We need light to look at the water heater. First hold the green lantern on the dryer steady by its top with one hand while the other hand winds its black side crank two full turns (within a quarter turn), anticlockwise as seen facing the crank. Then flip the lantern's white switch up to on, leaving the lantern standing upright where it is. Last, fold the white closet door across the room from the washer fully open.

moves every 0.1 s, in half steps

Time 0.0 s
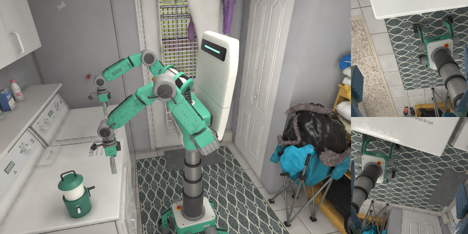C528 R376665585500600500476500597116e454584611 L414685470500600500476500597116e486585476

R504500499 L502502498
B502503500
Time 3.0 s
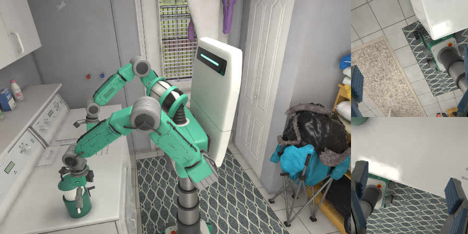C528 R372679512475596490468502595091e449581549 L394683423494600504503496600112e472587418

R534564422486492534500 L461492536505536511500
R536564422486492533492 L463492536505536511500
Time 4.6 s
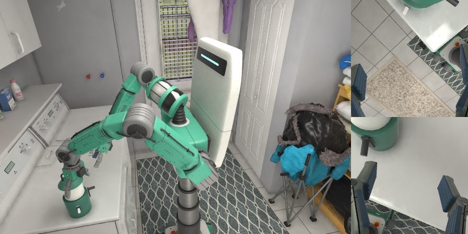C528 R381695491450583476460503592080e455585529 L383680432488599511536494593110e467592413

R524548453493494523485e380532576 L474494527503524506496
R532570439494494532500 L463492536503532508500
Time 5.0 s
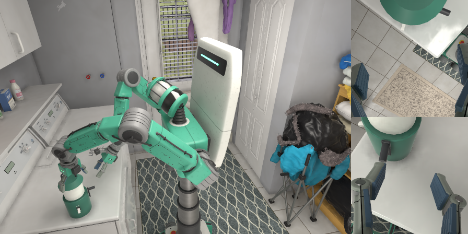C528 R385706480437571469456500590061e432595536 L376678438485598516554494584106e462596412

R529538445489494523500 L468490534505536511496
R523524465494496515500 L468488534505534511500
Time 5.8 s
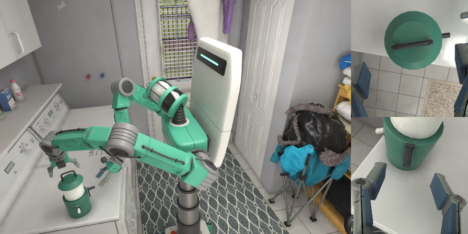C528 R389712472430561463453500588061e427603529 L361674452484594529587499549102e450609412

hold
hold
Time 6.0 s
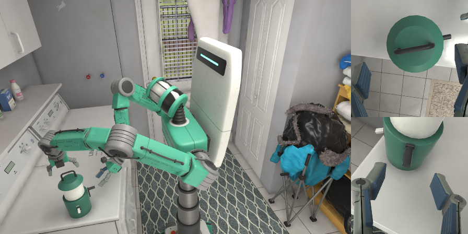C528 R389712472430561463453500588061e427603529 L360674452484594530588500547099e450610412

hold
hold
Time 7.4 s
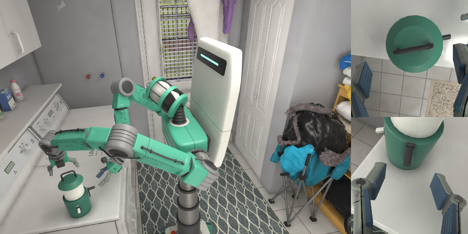C528 R389712472430561463453500588061e427603529 L360674453484594530588500547099e450610412

R481516490500502500483 L499534512500502502495
R473520487 L496546518500504500500
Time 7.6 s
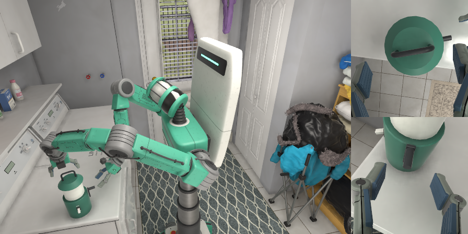C528 R388713471430561463454500589061e426605528 L360678454484594530589500546099e449611412

R472520484500502500475 L494548517500504500493
R474518485500502500500 L496540516
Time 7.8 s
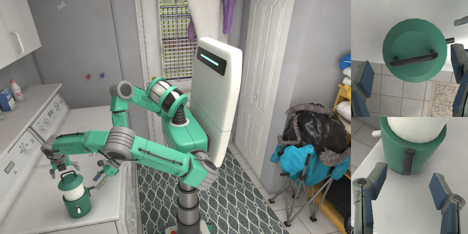C528 R384715469430562464454500589050e425607526 L359683455485594530589500545092e447614413

R477518487500502500483 L501528510500500502460
R483514490 L503514504502500502460
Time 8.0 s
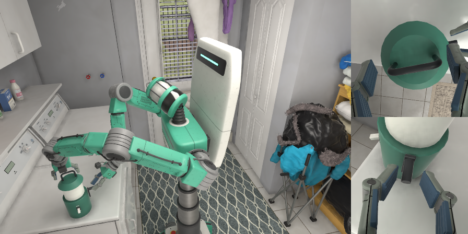C528 R381717467430562465455500589033e424609525 L358686457485594530589500545079e446615414

R489510493 L504504502500500500460
L500502500500500500490
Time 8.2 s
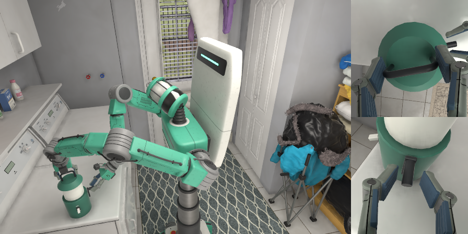C528 R380718466430562465455500589033e423610524 L359686457484594531590500545065e446615414

R498502500 L500502500500500500490
L502502500500500500490
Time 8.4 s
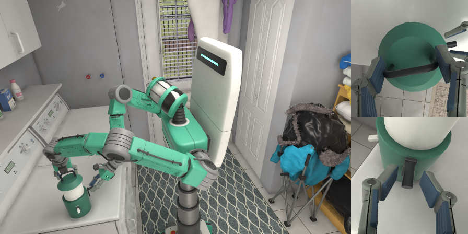C528 R380718466430562465455500589033e423611524 L359686457484594531590500545065e446615414

R502502500500500500480
hold
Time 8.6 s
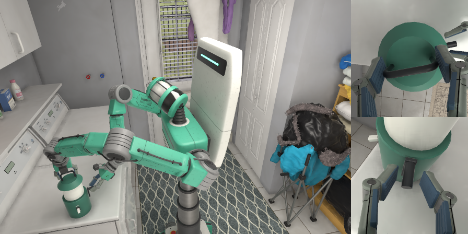C528 R380718466430562465455500589033e423611524 L359686457484594531590500545065e446615414

hold
hold
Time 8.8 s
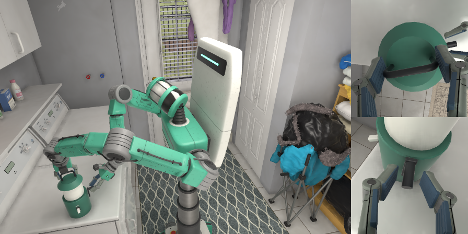C528 R380718466430562465455500589030e423611524 L359686457484594531590500545065e446615414

hold
hold
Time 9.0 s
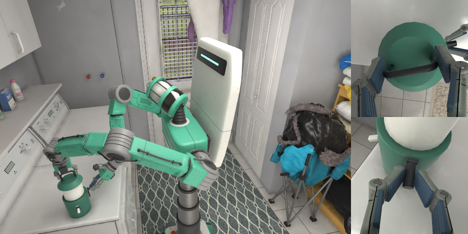C528 R380718466430562465455500589015e423611524 L359686457484594531590500545065e446615414

hold
L500508498
L500514498
L500516500
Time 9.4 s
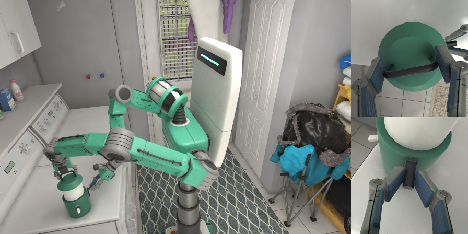C528 R380718466430562465455500589015e423611524 L359686457484594531590500545065e446615414

hold
hold
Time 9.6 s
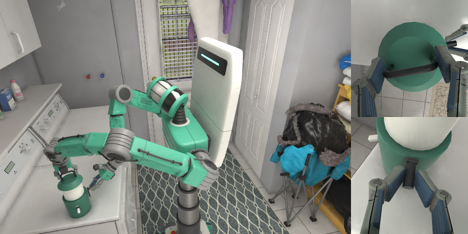C528 R380718466430562465455500589015e423611524 L359686457484594531590501545065e446615414

R510504483e492508503 L500516498
R518506466e486520500
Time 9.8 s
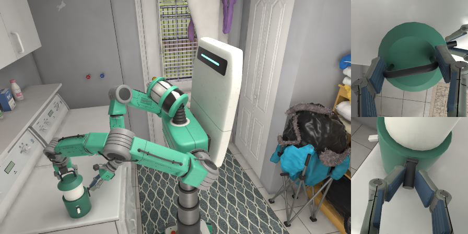C528 R380718465429562465455500589015e423612524 L359686457484594531590501544065e446615414

R521512458e482528496
R519518460e480532496
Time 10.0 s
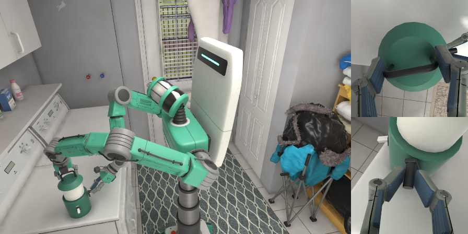C528 R382719461429562465455500590015e421615524 L359686457484594530590501544065e446615414

R514528471e483534492
R508538485e485534488
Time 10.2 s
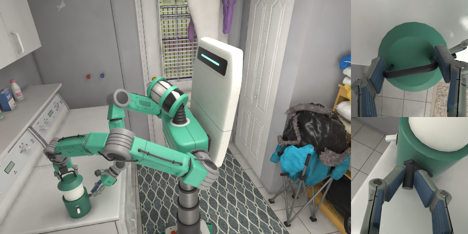C528 R384722458429562465455500590015e419618522 L359686457484594531590501544065e446615414

R502550496e476544495
R495560507e458562515
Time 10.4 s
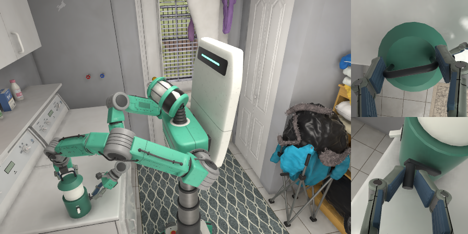C528 R385726457429561465455500589015e417623521 L359686457484594530589501545065e446615414

R490562519e459560521
R486556529e472544517
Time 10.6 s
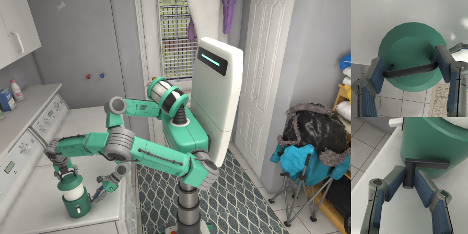C528 R384732458430562464455500589015e413630523 L359686457483594531589501546065e446615414

R484540534e480526518
R479526542e480512528
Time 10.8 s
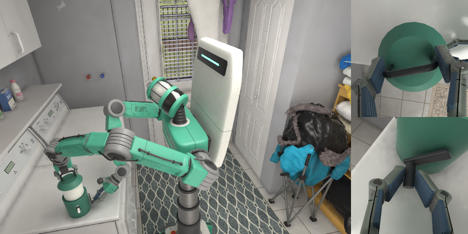C528 R383737461430562464455500589015e410633524 L359686457483594531588501547065e446615414

R476510549e483498538
R473500555
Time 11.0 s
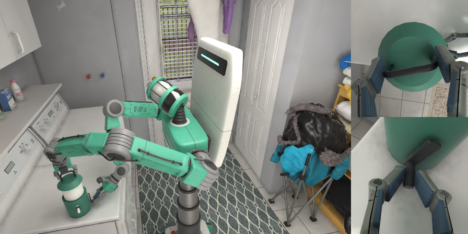C528 R380739465430562464455500589015e409634528 L359686457483594531589501546065e446615414

R475492555
R478488550
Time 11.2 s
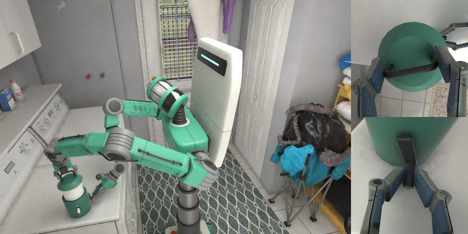C528 R377737471430562464455500589015e407632532 L359686457483594531589501546065e446615414

R483482536
R489476525
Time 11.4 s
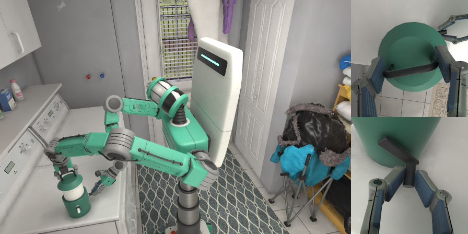C528 R376735474430561464455500589015e407630536 L359686457483594530589501546065e446615414

R495464511
R500452502
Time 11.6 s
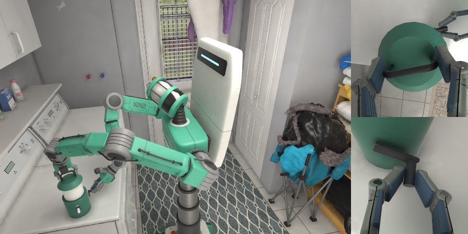C528 R375732476430562464455500589015e408626537 L359686457483594530589501546065e446615414

R505442491
R508444483
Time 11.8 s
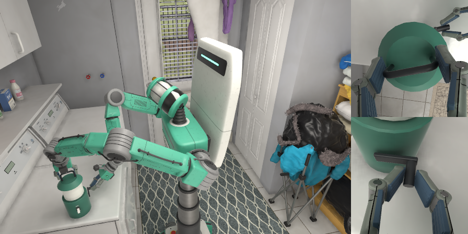C528 R375726475430562465455500589015e410621538 L359686457484594530589501545065e446615414

R513456473e523464493
R516470468e518478484
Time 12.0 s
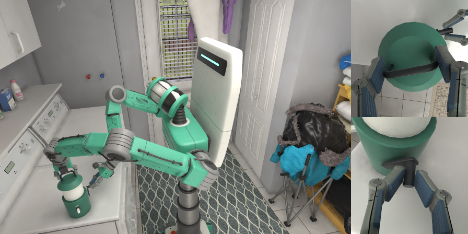C528 R377721473430562465455500589015e413617537 L359686457484594530589501545065e446615414

R519486458e516490472
R524498451e517500462
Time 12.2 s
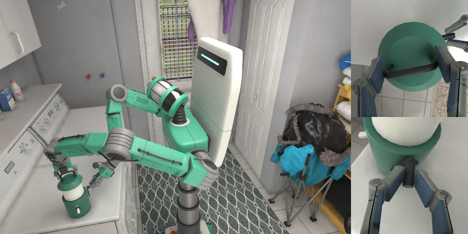C528 R378718469429562465456500590015e415615534 L359686457484594530590501544065e446615414

R527508445e513510457
R525514447
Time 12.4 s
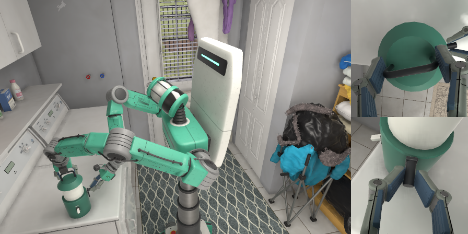C528 R381719464429562465455500589015e417616530 L359686457484594530590501544065e446615414

R519520458
R514526469
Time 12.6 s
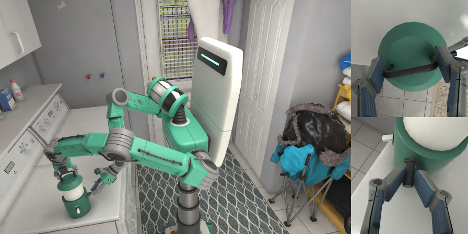C528 R383720459429562465455499590015e417618526 L359686457484594530590501544065e446615414

R506538483
R501550494
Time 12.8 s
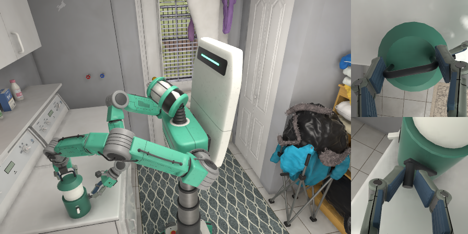C528 R384723457429562465455500589015e417621523 L359686457484594530590501544065e446615414

R495560505
R490562517
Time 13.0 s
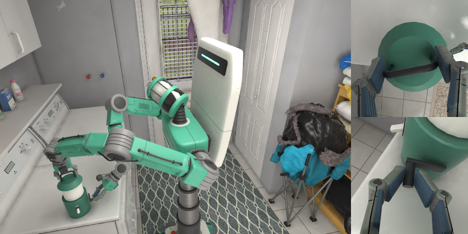C528 R385729457430562464455500589015e415626521 L359686457483594531589501545065e446615414

R485554526
R482542534
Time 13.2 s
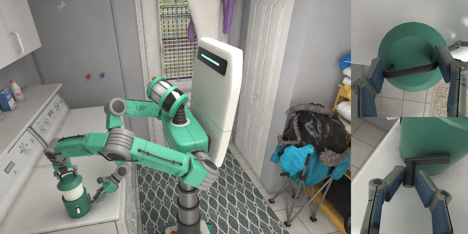C528 R384735459430562464455500589015e413630521 L359686457483594531589501545065e446615414

R479526542
R476512549
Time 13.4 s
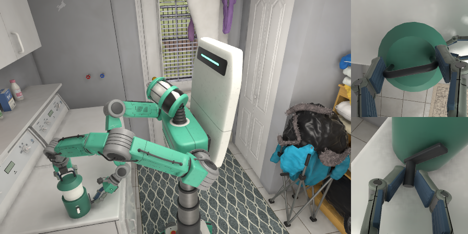C528 R382738463430562464455500589015e411632523 L358686457483594531589501546065e446615414

R473502555
R473494557
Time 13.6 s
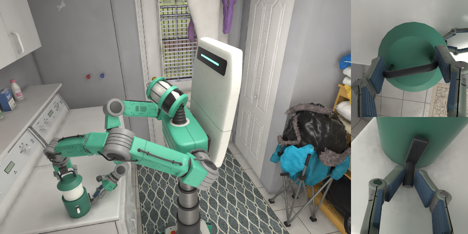C528 R379738468430562464455500589015e409632527 L358686457483594531589501546065e446615414

R476490549e486486549
R481484538
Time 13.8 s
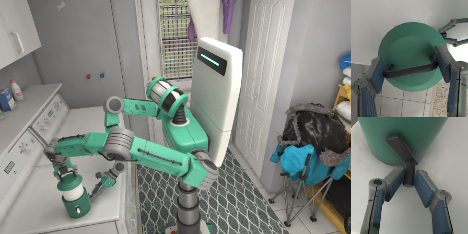C528 R376736473430561464455500589015e408630532 L358686457483594531589501546065e446615414

R489476525
R494466515
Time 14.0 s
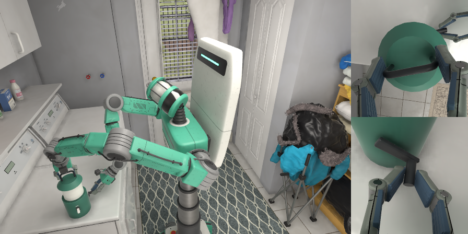C528 R375734475430562464454500589015e408627535 L358686457483594530589501546065e446615414

R500452504
R505442493
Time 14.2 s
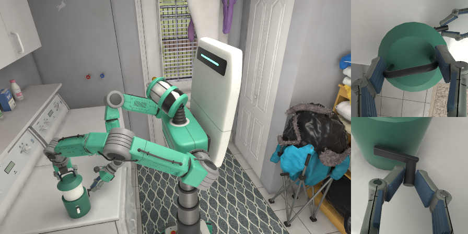C528 R375729476430562465455500589015e410623536 L359686457483594530589501545065e446615414

R510446481
R513456473
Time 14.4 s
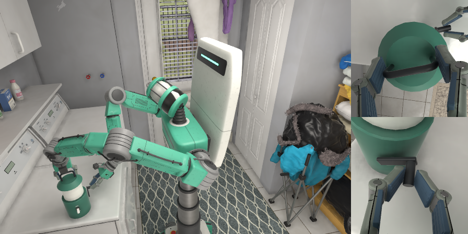C528 R376723474430562465455500589015e413617536 L359686457484594530589501545065e446615414

R516472466
R519484460
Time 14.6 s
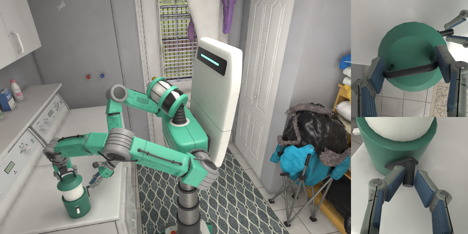C528 R377719472429562465456500590015e416614534 L359686457484594530590501544065e446615414

R517494464
R511500475
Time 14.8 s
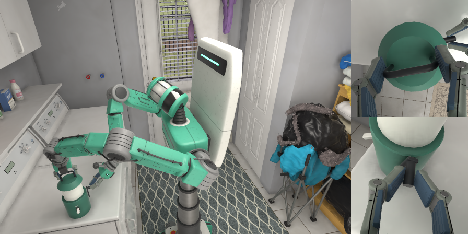C528 R379718468429562465455500590015e418613531 L359686457484594530590501544065e446615414

R506502487
hold
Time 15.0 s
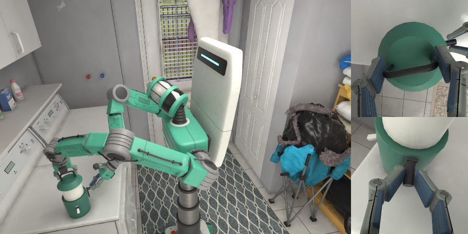C528 R380718467429562465455499589015e418613530 L359686457484594530590501544065e446615414

hold
hold
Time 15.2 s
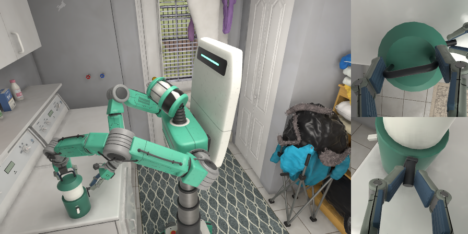C528 R380718467429562465455500589015e418613530 L359686457484594530590501544065e446615414

R500504496500500500530
hold
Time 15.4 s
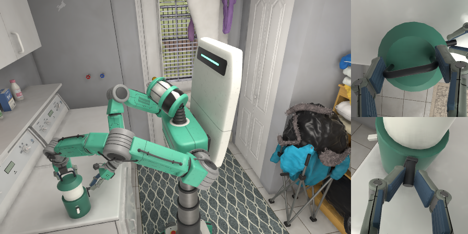C528 R380718467429562465455499590015e418613530 L359686457484594530590501544065e446615414

hold
hold
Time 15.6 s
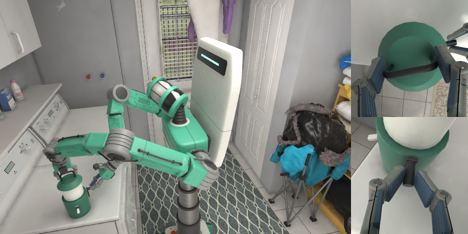C528 R380718467429562465455499590015e418613530 L359686457484594530590501544065e446615414

hold
hold
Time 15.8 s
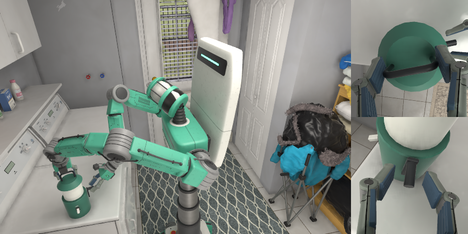C528 R380718466429562465455499589045e418614530 L359686457484594530590501544065e446615414

hold
hold
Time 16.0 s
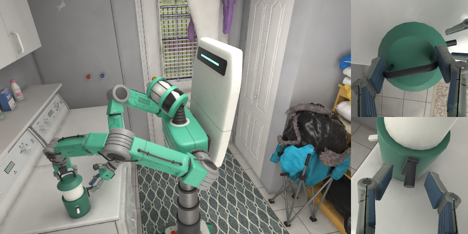C528 R380718466429562465455500589045e418614530 L359686457484594530590501544065e446615414

R513502506500500500505
R533502514
